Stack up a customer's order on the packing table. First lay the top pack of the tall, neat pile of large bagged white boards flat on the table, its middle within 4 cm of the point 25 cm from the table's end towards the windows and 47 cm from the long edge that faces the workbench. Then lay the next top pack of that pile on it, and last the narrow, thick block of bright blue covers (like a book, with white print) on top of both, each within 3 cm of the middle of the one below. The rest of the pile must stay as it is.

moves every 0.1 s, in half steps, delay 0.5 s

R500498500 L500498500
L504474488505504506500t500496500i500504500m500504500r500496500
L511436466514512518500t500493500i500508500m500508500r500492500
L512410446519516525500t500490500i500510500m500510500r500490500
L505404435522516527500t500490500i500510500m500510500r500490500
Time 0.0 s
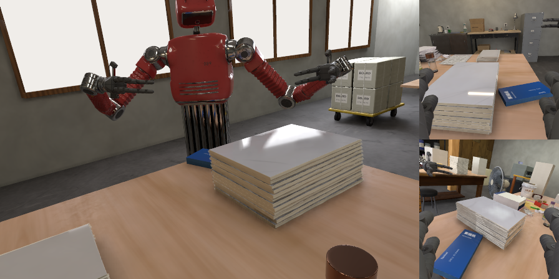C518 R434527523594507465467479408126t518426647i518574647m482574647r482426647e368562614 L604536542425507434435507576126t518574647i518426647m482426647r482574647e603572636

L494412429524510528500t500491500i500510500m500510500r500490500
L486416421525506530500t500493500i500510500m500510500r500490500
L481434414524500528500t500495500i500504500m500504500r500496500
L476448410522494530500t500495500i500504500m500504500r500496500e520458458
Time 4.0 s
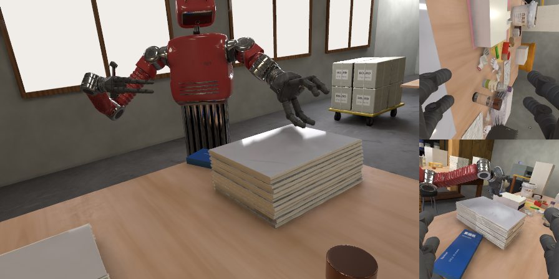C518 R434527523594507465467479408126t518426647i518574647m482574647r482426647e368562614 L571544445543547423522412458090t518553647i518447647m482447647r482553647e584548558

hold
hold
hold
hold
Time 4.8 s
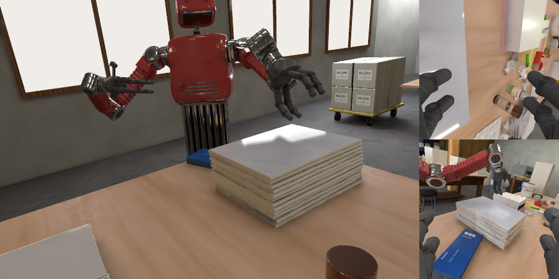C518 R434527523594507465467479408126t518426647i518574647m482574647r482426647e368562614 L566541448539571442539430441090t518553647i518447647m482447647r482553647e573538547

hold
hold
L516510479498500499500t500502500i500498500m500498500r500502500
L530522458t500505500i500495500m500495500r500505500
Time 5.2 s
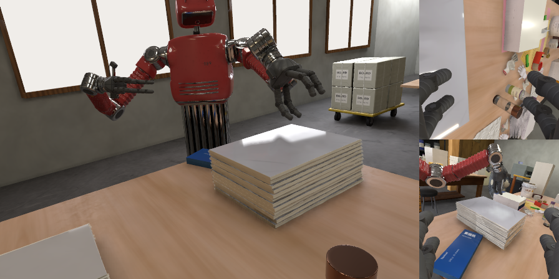C518 R434527523594507465467479408126t518426647i518574647m482574647r482426647e368562614 L566541448539571441539429441090t518553647i518447647m482447647r482553647e573538548

L536530447496500499500t500508500i500492500m500492500r500508500
L533530447t500510500i500490500m500490500r500510500
L534532450497500498500t500510500i500489500m500489500r500511500
L532530452497500498500t500508500
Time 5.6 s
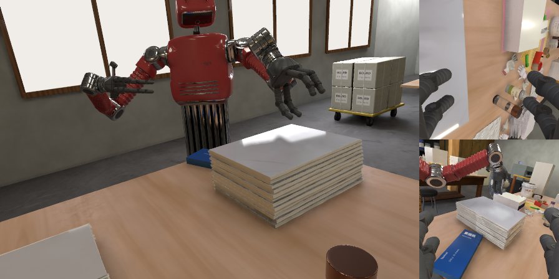C518 R434527523594507465467479408126t518426647i518574647m482574647r482426647e368562614 L567540447539571441539429441090t518553647i518447647m482447647r482553647e573538547

L530532455496500499500t500504500
L529534456496500499500t500501500
L527536462497500498500
L519534469497502498500
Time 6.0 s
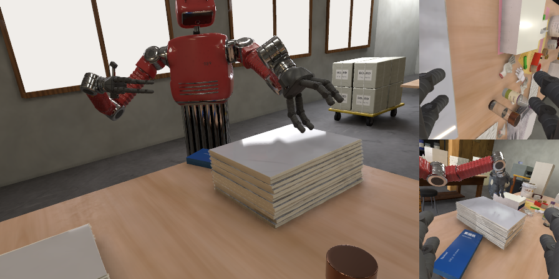C518 R434527523594507465467479408126t518426647i518574647m482574647r482426647e368562614 L574547436540570440539428442109t518563647i518438647m482438647r482562647e571536546

L514536478
L507532491
L497520508
L484504523
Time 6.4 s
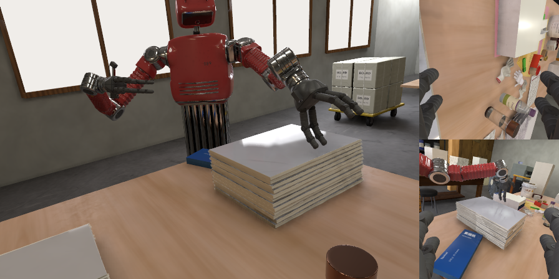C518 R434527523594507465467479408126t518426647i518574647m482574647r482426647e368562614 L580555427541568439538427444120t518568647i518432647m482432647r482568647e567531543

L477498540
L472498549
L468498551i500498499m500498499
L467496553500500500500t500498500i500499499m500498499r500499500e521550529
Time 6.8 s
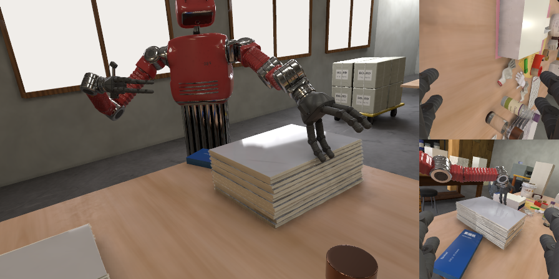C518 R434527523594507465467479408126t518426647i518574647m482574647r482426647e368562614 L583563423541567438537426444120t518568647i518432647m482432647r482568647e563527541

L466480550496504499500t500494500i500502499m500502499r500495500
L466464547492508497500t500491500i500505499m500505499r500492500
L452456559489512494500t500490500i500509500m500509500r500490500
L435462574486514495500t500491500i500510500m500510500r500490500
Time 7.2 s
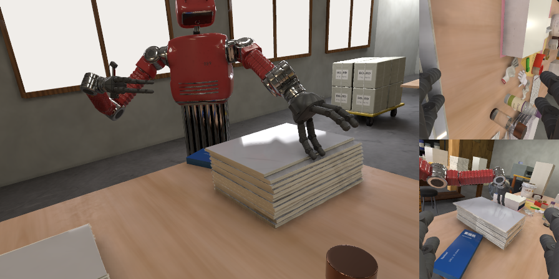C518 R434527523594507465467479408126t518426647i518574647m482574647r482426647e368562614 L578563430541567438537426444118t518568647i518434648m482434648r482568647e568537546

L425474584488514496500t500493500i500511500m500511500r500489500
L424482585490512497500t500495500i500511500m500511500r500489500
L422490584490510497500t500495500i500511500m500511500r500489500
L420494587490510497500t500494500i500511500m500511500r500489500
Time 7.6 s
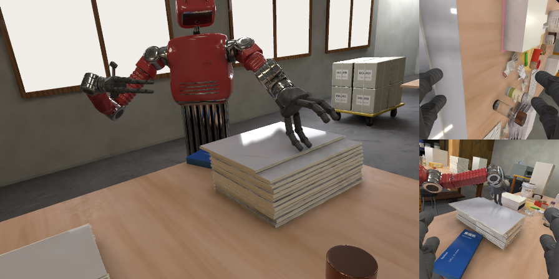C518 R434527523594507465467479408126t518426647i518574647m482574647r482426647e368562614 L571558440540564434534423446106t518561647i518438647m482438647r482562647e574546551

L422496584488508496500t500493500i500511500m500511500r500489500e490536525
L420496587488508496500t500492500i500512500m500511500r500489500e483538525
L418498586486506495500t500492500i500512500m500512500r500488500
L418496586483504492500t500492500i500505500m500505500r500494500
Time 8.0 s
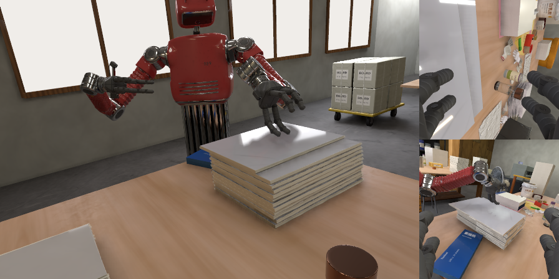C518 R434527523594507465467479408126t518426647i518574647m482574647r482426647e368562614 L555553457535556425526417450085t518552647i518451647m482451647r482549647e579554559

L418498586479504491500t500491500i500505500m500505500r500495500
L420502587477502490500t500490500i500504500m500504500r500496500
L426522579476500489500t500498500i500505499m500505499r500495499
L432546571474500488500t500489497i500520494m500520494r500480494
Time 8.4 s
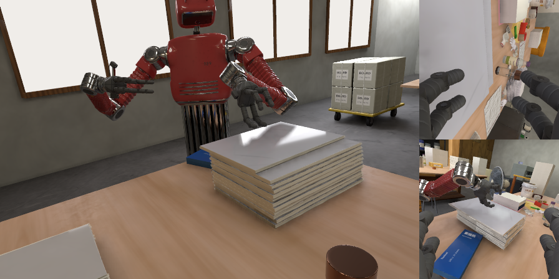C518 R434527523594507465467479408126t518426647i518574647m482574647r482426647e368562614 L538553474531549418521413456063t518543647i518464647m482464647r482536647e578562565

L448574554476500489500t500497500i500501500m500501500r500499500
L466590537480498490500t500495499i500503499m500504499r500497499
L482594519485498493500t500501501i500491502m500491502r500509502
L491586511489500494500i500494501
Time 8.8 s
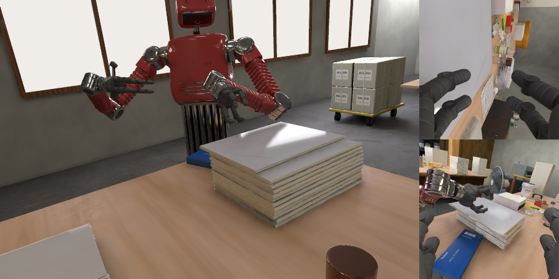C518 R434527523594507465467479408126t518426647i518574647m482574647r482426647e368562614 L521553492532534412514406469045t518532647i518471647m482470647r482530647e573568569

L499550504r500505501
L500518503
hold
L500498500500500500500
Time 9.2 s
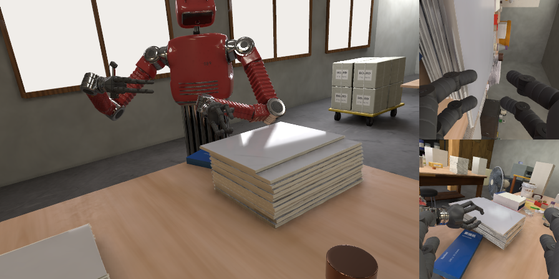C518 R434527523594507465467479408126t518426647i518574647m482574647r482426647e368562614 L512569502535516408506401485034t518527646i518478645m482478645r482523645e569575576

hold
L504496498t500499500i500501500m500501500r500499500
L511496483494492498500t500496500i500504500m500504500r500496500
L521496466488482496500t500496500
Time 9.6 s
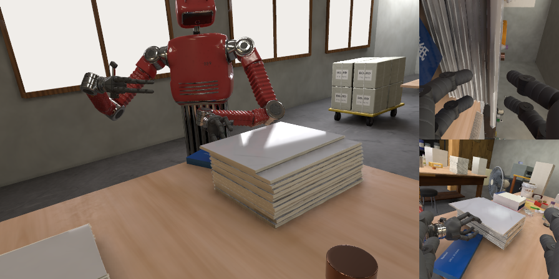C518 R434527523594507465467479408126t518426647i518574647m482574647r482426647e368562614 L511578502535513407504401488040t518528646i518472646m482473646r482528646e569578580

L524496456485478493500t500496500i500504500m500504500r500496500
L524496456483478492500t500496500i500504500m500504500r500496500
L526498457486480492500t500496500i500504500m500504500r500496500
L523496460488482493500t500496500i500504500m500504500r500496500
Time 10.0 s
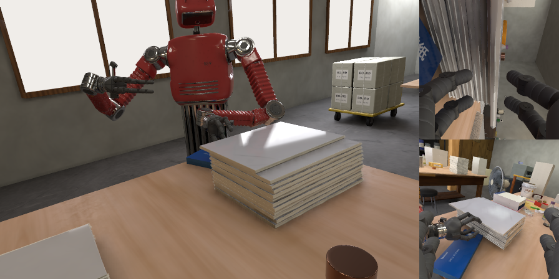C518 R434527523594507465467479408126t518426647i518574647m482574647r482426647e368562614 L512578502536512407504401489039t518527646i518473646m482473646r482527646e569578580

L517496475491488495500t500496500i500504500m500504500r500496500
L506496492t500496500i500504500m500504500r500496500
Lt500496500i500504500m500504500r500496500
Lt500496500i500504500m500504500r500496500
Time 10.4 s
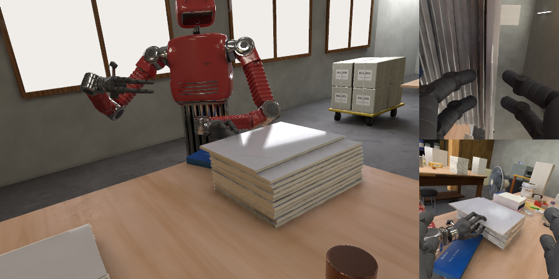C518 R434527523594507465467479408126t518426647i518574647m482574647r482426647e368562614 L517578493550500413500400500028t518522646i518477646m482478646r482522646e564578577

Lt500496500i500504500m500504500r500496500
L502496501t500496500i500504500m500504500r500496500
L502482501t500496500i500504500m500504500r500496500
L500464500t500496500i500504500m500504500r500496500
